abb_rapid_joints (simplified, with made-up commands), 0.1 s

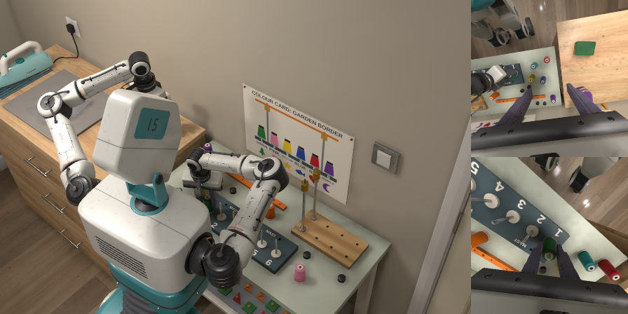R joints 97 -4 -108 89 90 -69 71, 404 99 68, 13 5 -99, -38 92 0, 35. L joints 125 58 -100 100 109 -103 34, 442 310 326, 9 -1 -100, 14 99 0, 90. Torso joints 364. Base. Camera -547 -761 1554, 57 43 -70, 56 -83 -6
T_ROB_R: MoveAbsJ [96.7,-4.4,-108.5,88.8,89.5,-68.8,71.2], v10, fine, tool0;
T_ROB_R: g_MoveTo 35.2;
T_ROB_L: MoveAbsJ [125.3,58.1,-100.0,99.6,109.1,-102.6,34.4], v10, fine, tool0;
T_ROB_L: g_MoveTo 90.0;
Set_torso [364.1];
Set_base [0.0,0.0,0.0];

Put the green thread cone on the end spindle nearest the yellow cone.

T_ROB_R: MoveAbsJ [96.6,-4.4,-108.6,88.9,89.4,-68.7,71.2], v20, fine, tool0;
T_ROB_R: g_MoveTo 49.2;
